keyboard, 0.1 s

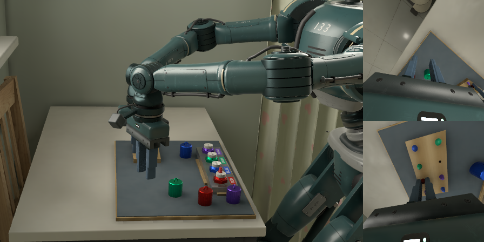R -92 586 1412, 0 100 0, 99 0 12, 10. L -53 506 1097, 0 100 0, -52 0 85, 31. Base. Camera 622, 2 33 94, 100 -5 0

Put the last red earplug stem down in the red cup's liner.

R> d1 r8 x3
